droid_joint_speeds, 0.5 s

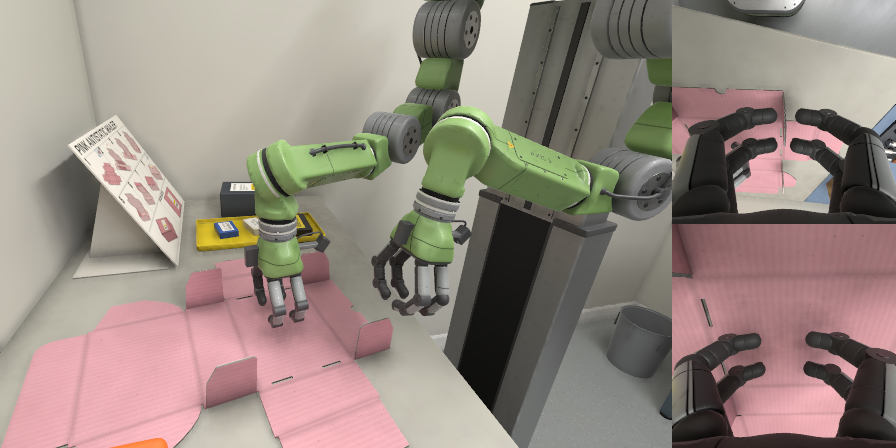R joints -22 2 59 30 37 -112 -31, 524 -14 18, 0 0 -100, 0 100 0, 43, tips 18 -30 130, 18 29 131, -18 29 130, -18 -29 131. L joints -14 -59 80 86 37 -116 -37, 379 128 90, 21 -3 -98, 0 100 -3, 17, tips 18 18 131, 18 -15 131, -18 -15 131, -18 15 131. Torso joints 776. Base. Camera 692 487 410, -44 -81 -39, -89 45 7

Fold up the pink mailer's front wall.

[0.00, 0.10, -0.19, -0.05, -0.08, 0.17, -0.08, 0.65, 0.000, 0.000, 0.000, 0.000, 0.000, 0.000, 0.000, 0.000, 0.000, 0.000, 0.000, 0.000, -0.12, 0.02, -0.30, 0.00, -0.25, 0.37, -0.05, 0.99, 0.000, -0.014, 0.000, 0.000, 0.014, 0.000, 0.000, 0.014, 0.000, 0.000, -0.014, 0.000, 0.000, 0.000, 0.000, 0.000]
